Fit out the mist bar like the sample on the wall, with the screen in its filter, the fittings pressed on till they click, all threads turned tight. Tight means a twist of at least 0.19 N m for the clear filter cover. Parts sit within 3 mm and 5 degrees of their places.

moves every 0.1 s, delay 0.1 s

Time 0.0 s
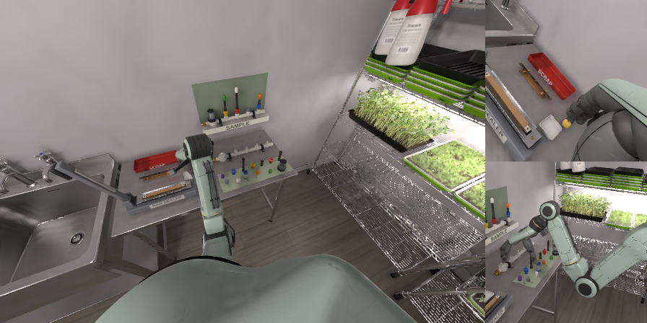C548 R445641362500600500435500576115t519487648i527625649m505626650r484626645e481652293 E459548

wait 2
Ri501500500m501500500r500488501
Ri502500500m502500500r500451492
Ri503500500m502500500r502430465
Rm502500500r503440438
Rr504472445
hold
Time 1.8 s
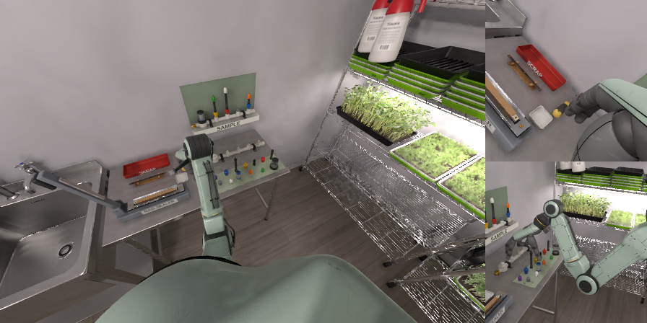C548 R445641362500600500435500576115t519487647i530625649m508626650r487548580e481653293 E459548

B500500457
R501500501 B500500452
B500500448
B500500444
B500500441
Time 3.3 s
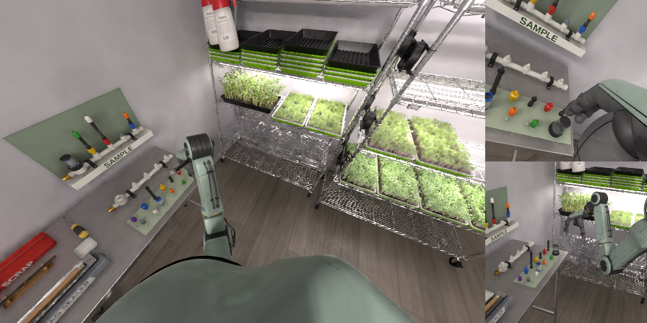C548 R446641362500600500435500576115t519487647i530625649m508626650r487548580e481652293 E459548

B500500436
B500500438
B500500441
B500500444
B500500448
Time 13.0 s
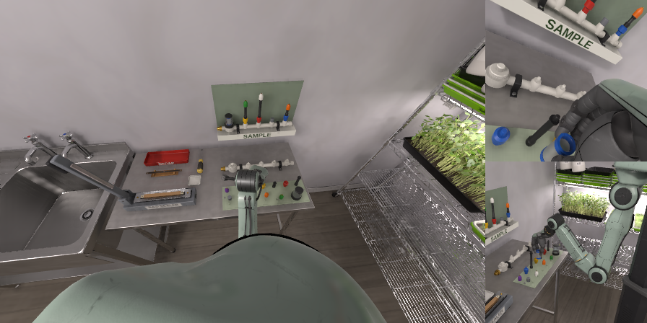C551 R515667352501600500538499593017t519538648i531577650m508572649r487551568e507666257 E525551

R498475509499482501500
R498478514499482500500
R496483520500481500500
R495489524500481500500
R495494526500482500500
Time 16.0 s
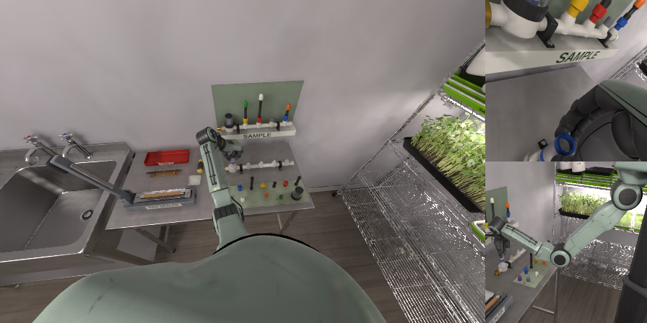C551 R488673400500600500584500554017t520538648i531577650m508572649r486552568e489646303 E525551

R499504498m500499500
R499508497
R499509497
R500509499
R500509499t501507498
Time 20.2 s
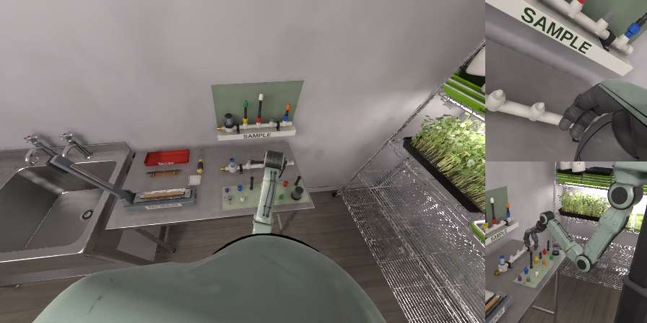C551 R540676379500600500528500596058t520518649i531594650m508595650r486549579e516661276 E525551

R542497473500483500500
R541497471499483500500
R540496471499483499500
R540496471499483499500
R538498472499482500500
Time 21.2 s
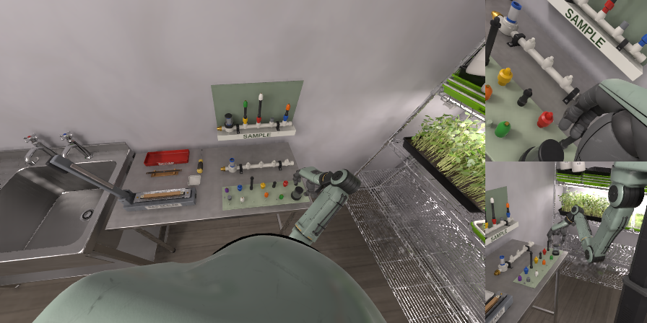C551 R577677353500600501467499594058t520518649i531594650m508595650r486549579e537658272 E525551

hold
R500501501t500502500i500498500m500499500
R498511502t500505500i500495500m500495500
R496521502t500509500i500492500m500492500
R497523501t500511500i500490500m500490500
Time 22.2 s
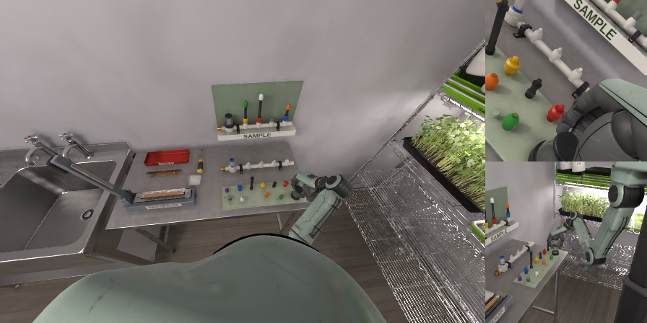C551 R576686354500600501466499594038t520528649i531584650m508585650r486549579e534659270 E525551

Rr500500497
Rt502524494i498486497m499488497r500500497
R500498500499499500500r500500497
R499483501499494500500r500501497
R496466503500489500500t502524493m500488496r500501497
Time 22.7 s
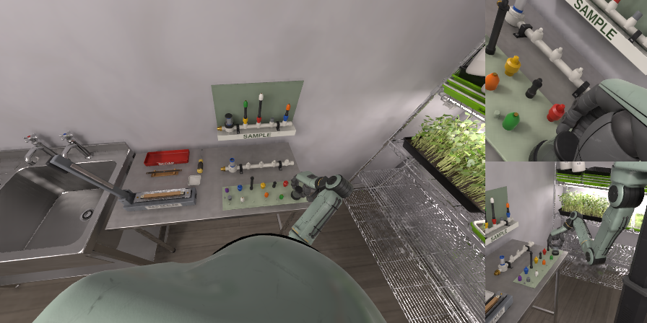C551 R576686354500600500466500594035t519530648i531583650m508584650r486549573e534659271 E525551

R485458509500486500500
R472462514500486500500r500501497
R460473520500486500500
R453484524500485500500
R451490525500485500500r500501498
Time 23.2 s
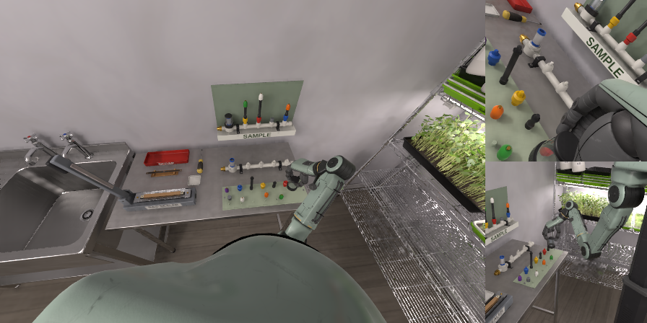C551 R564669360501600500444500583035t519529648i530583650m508583650r486551569e538655281 E525551

R452492525500486501500
R452492524500486501500
R452491525500486501500
R452492525500486501500
R452492525500486501500
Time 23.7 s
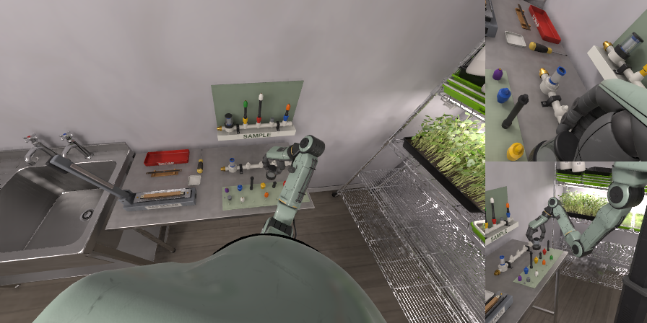C551 R535663375500600500422501563035t519529648i530583650m508583650r486552567e530650295 E525551

R452492525501486500500
R452492524501486500500
R452492524500486501500
R452491525500487501500
R452491525501487501500
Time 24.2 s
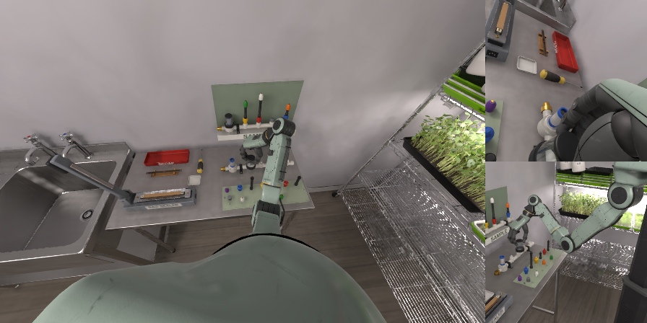C551 R511660388501600499409501542035t519529648i530583650m508583650r486552567e523643307 E525551

R454493524501486501500
R463501519501486500500
R474508513501487500500
R487507507501492501500
hold
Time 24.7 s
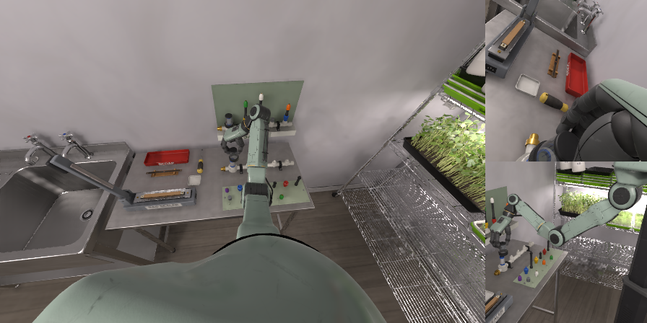C551 R489660399501600500401501515035t519529648i530583650m508583650r486552567e513632320 E525551

hold
hold
hold
hold
R499508499
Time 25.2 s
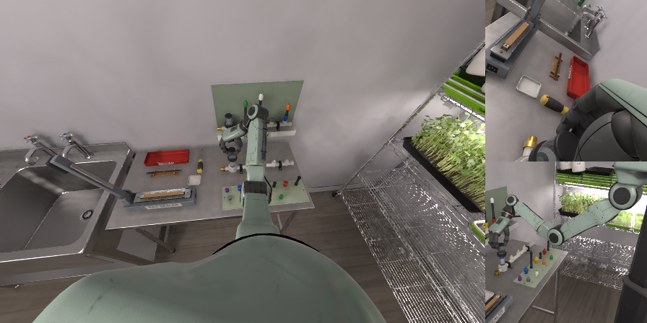C551 R489660400500600500401500515035t519529648i530583650m508583650r486552567e513632320 E525551

R498516499
R498522499
R499524500
R500523500
R500519500
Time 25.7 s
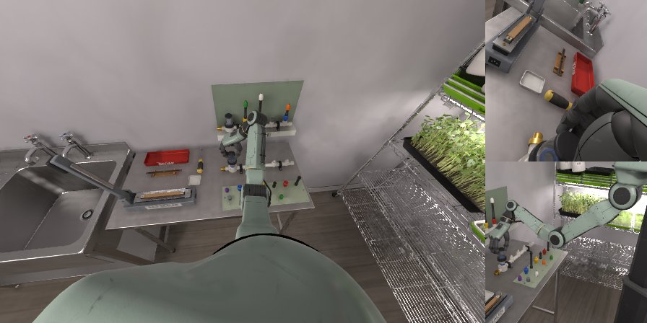C551 R488670399500600500401500515035t519529648i530583650m508583650r486552567e513635317 E525551

R501514500
R500510499
R500508499
R500507500
R500504500
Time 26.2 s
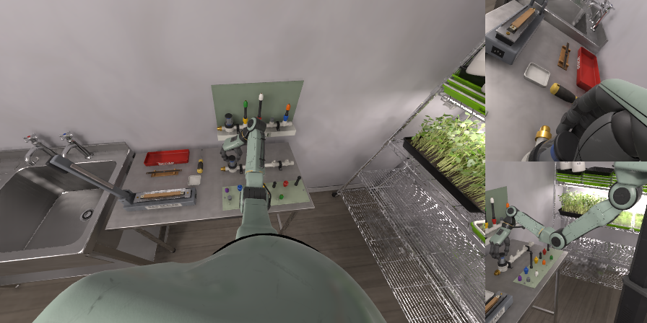C551 R488677399500600500401500515035t519529648i530582650m508583649r486552567e513636316 E525551

hold
Rt503525493
hold
R500503500500503500500
R500503500500518500500
R500503500499533500500
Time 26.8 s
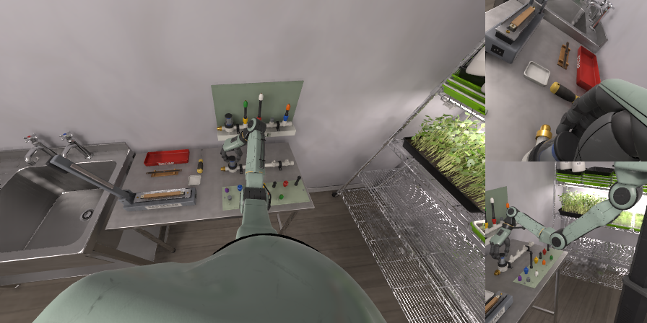C551 R488677400500600501402500520035t520529648i531582650m508583649r486552567e513639313 E525551

R499503499499540500500
R499503499500541500500
R499503499500540499500
R500503499500538499500
R499502499500537500500
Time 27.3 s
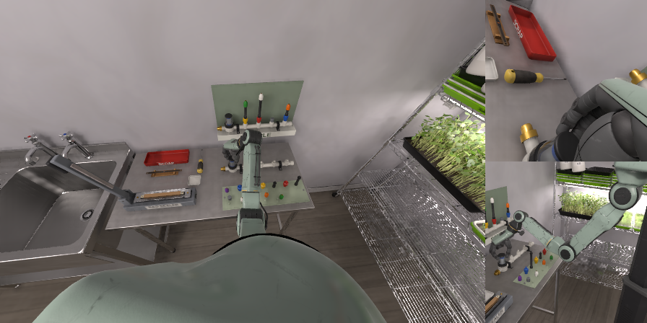C551 R488677400500600500435500576035t519529648i531582650m508583649r486552567e509650300 E525551

R499502499500537500500
R500502499500537500500
R500502499500537499500
R499502499500538499500
R499502499500537500500
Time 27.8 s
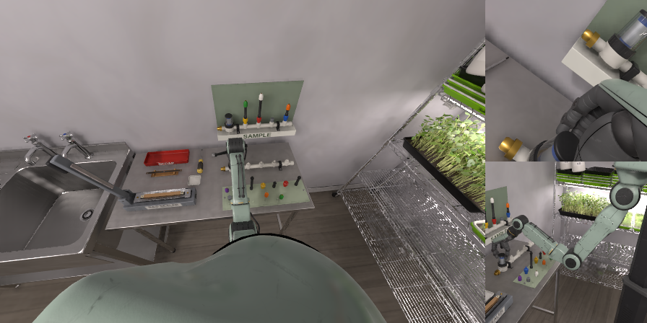C551 R488677399500600500498500600035t519529648i531582650m508583649r486552567e502655291 E525551

R500502499499537500500
R500502499499538499500t505525493
R499502499499539499500
R499502500499540500500
R499502500499542500500
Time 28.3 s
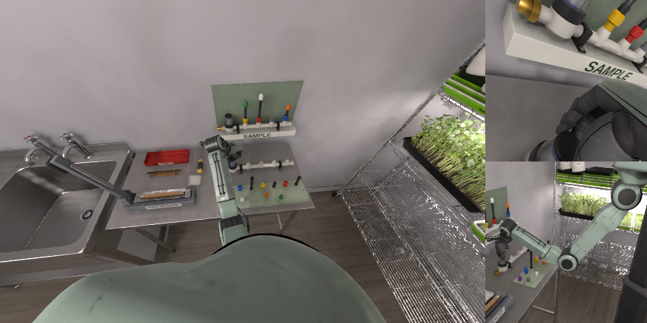C551 R488677399500600501564500577035t520529648i531583650m508583649r486552567e493651296 E525551

R499502499499542499500
R499502500499541499500
R499501500500534500500
R499501499500518500500
R500501499499506500500
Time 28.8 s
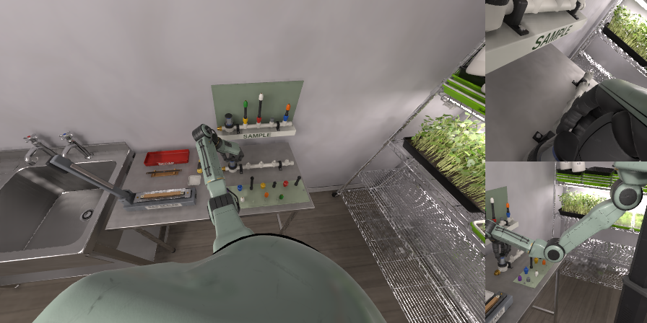C551 R488677400500600501599500512035t520529648i531583650m508583649r486552567e484637311 E525551

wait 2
Rt501515497i499492498m500493498
Rt500502500i500499500m500499500
Rt500499500i500501500m500501500
hold
R499501500500498500500t500499500i500501500m500501500
R499500500500493500500
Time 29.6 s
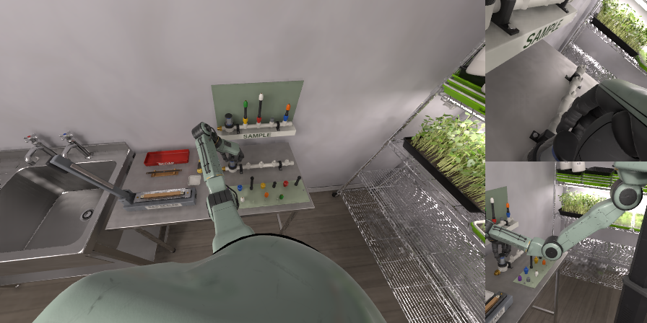C551 R488677400500600500600500509038t521527649i531585650m508585650r486552567e484637312 E525551

R500500499500480500500t500496500i500504500m500504500
R500500499500468501500t500494500i499507500m500508500r500498505
R500500499500462501500t499495500i499507499r500497508
R501499500501460500500t499497500i500503500m500503500r500497508
R501500500501459500500m500499500r500499507
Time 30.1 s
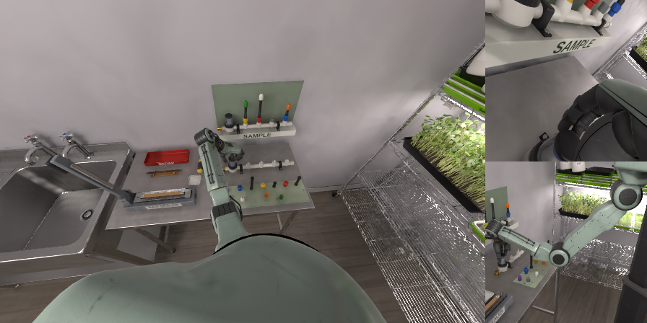C551 R487677399500600499582500557052t520522649i530592650m508593650r486549573e490648299 E525551

R501500500500460500500i500499500r500500505
R501500500500462500500i500499500
R501500500501463501500
R501500500501463501500r500500501
R501500500500463501500
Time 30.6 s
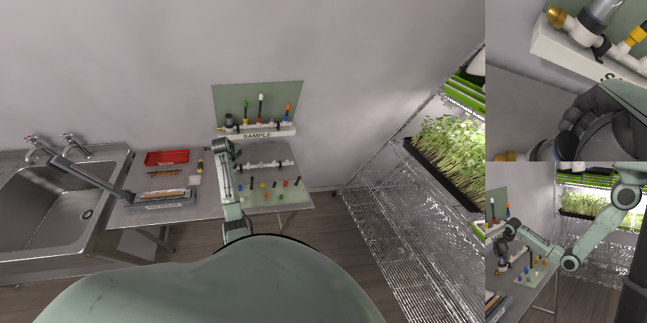C551 R488677399501600500529500596051t520521649i531592650m508591650r486548579e498654292 E525551

R501499500500464501500
R501500501500464501500
R501500501500463501500
R501500501500463501500
R501500500499463501500
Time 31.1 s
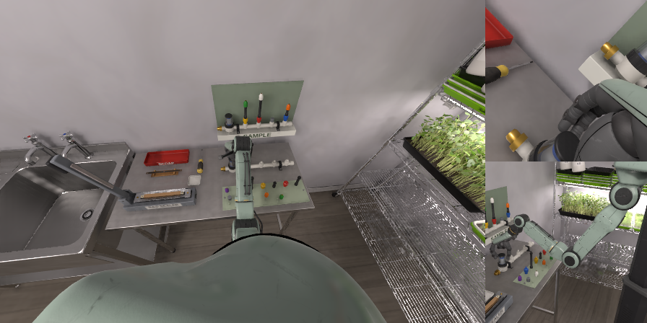C551 R488677399501600500460500592051t520521649i531592650m508591650r486548580e506653294 E525551

R500499500499461500500
R500499501499460500500
R500500501499460501500
R501500501499461501500
R501499500499461500500
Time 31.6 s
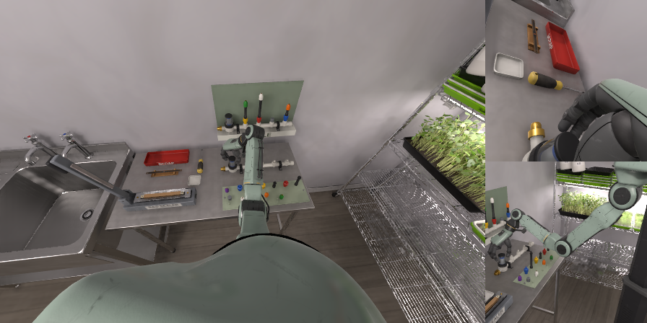C551 R488677399501600501406500534051t520521649i531592650m508591650r486548580e512640313 E525551

R500498500499464500500
R500499500500468501500
R500499500500470500500
R500499500500474500500
R500499500499485500500
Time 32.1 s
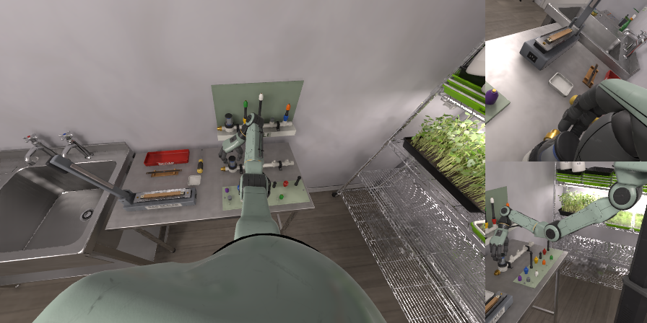C551 R488677399500600501404500471051t520521649i531592650m508591650r486548580e511621328 E525551

hold
R500499500
hold
Rt500502500i500497500m500498500
R500501500500501500500t500506500i500494500m500495500
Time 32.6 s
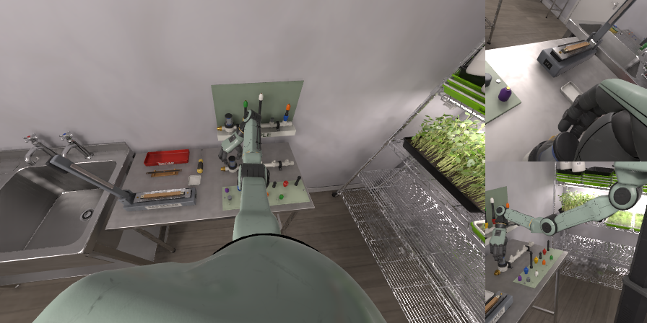C551 R488677400500600500407500463051t520521649i531592650m508591650r486548580e511619330 E525551

R500501500500502500500t500509500i500491500m500492500
R500500500500503500500t500510500i500494500m500490500
R500500500500504500500t500499500i500494500m500495500
R500500500501506500500t500501500i500498500m500500499
R500501500500511500500t501511497i499494498m500496498r500500498
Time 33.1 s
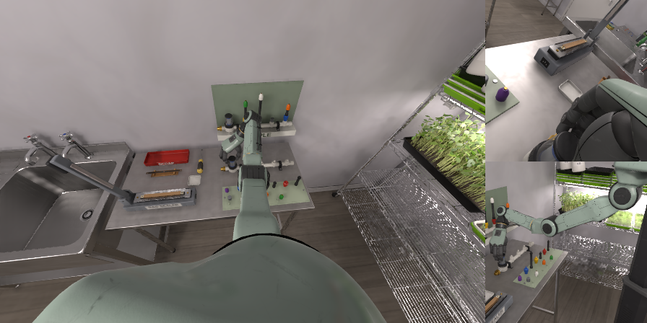C551 R488677400500600500405500467037t519527649i531583650m508583650r486548580e511621329 E525551

R501501500500520500500t502522495i499491497m500492497r500500496
R501500500500528500500t502520495i499492498m500493498
R500500499500532500500i499490498m500492498r500500496
R500500499500536500500t503521495i498489498m499491498r500500497
R499500499501539500500t504524494i498487497m499489497r500500497
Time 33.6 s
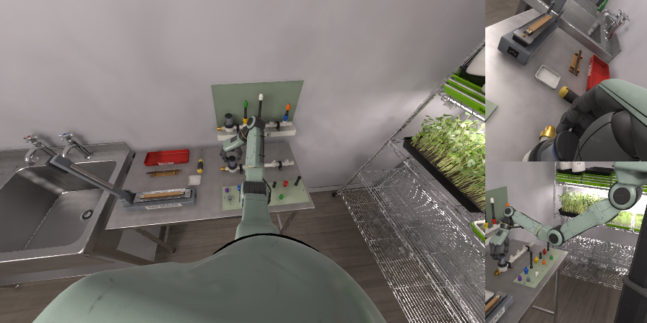C551 R488677399500600500400500508035t519529648i531583650m508583649r486548575e513634318 E525551

R499500499501540500500r500501497
R500500499500540500500t504525493r500501497
R499500499500539500500r500501497
R499500499500538499500
R499500499500537499500r500501497
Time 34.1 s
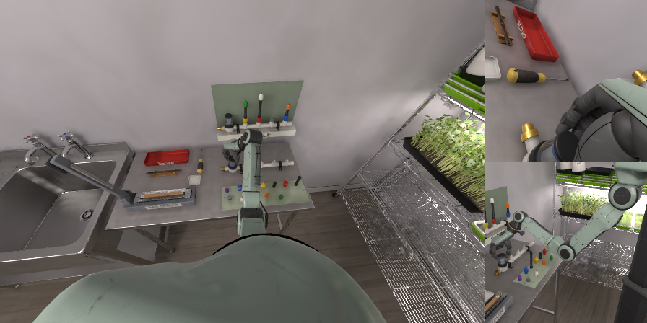C551 R488677399500600500432500574034t519529648i531582650m507582649r486550571e509650300 E525551

R499500499500537500500
R499500499500536500500
R499500499500536499500m500489496r500501499
R499500500500536499500
R499500500499537499500
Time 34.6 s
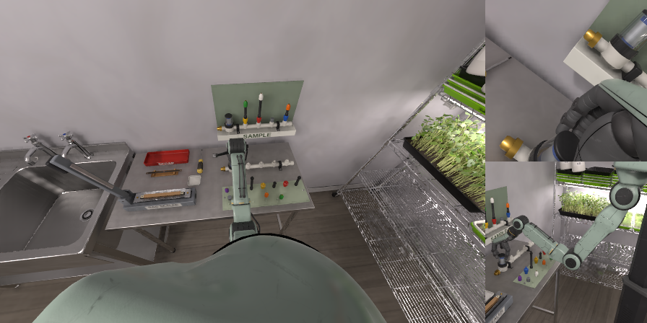C551 R488677399499600500496499600034t519530648i531582650m507582650r486551568e502655291 E525551

R499499499499537499500
R498500500499538499500
R498500500499539499500
R499499500499540499500
R499499500499541499500
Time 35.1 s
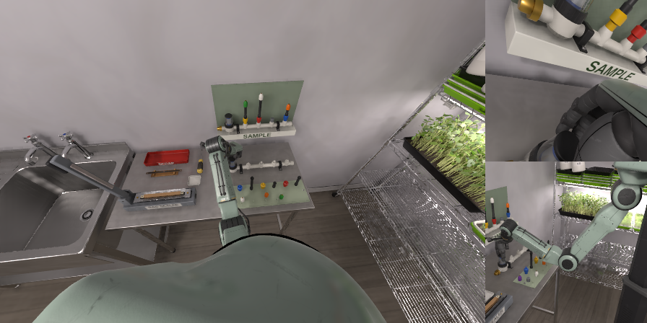C551 R488678399499600501568500573034t520530648i531583650m508582649r486551567e491650298 E525551

R498499500499541499500
R498499500499541500500
R499499500499535500500
R499499500498520499500
hold
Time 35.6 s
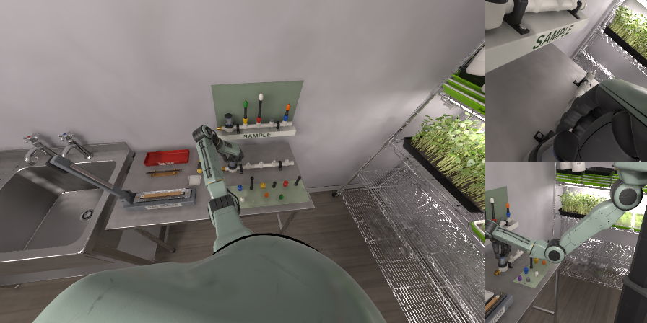C551 R488678399500600502599500515034t520529648i531582650m508582649r486551567e485639310 E525551

hold
R499499500500500501500t503521495m500490497
Rt501510498i499494499m500496499
Rt499500500i500501500m499500500
Rt500499500m500501500
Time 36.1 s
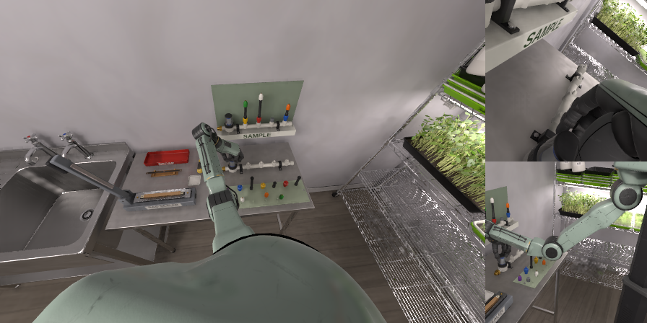C551 R487677400500600501600500509036t519529649i531584650m507583650r486551567e484637312 E525551

R499499500499498500500
R500499499499493500500t500499500i500500499m501500500
R500500499500480500500t500498500i500501500m500501500
R500500500500467500500t500495500i500506500m500505500r500499502
R500500499500461500500t500494500i499507500m500508499r500498506
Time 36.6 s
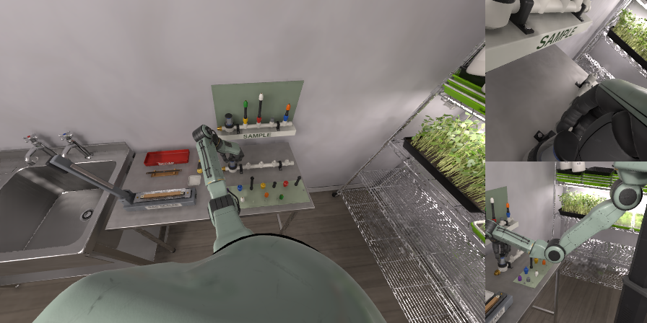C551 R487677399500600500595500530040t519527649i531586650m507586650r486551567e485640309 E525551

R500500499501460500500i499505500r500498509
R501501499501460500500m501502500r500498508
R501500500500460500500r500499506
R501500500500461501500i500499500
R501500500500463501500r500500502
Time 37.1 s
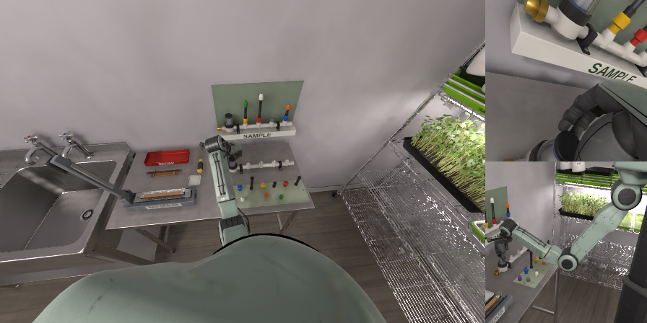C551 R487677399501600500541500591051t519521649i530592650m508592650r486548578e496653293 E525551

R501501499500464501500
R501501500500464501500r500500501
R501500500500464501500
R501500500500463501500
R501501500500463501500
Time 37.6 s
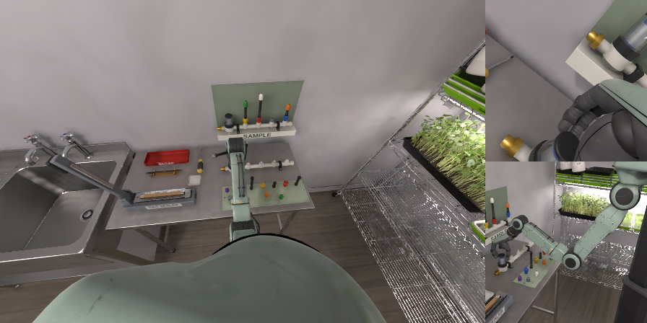C551 R488677399501600500473500596051t519521649i530591650m508591650r486548580e505654293 E525551

R501501501500463501500
R501500500499463500500
R501500500499462500500
R500500501499460501500
R500500501499459501500
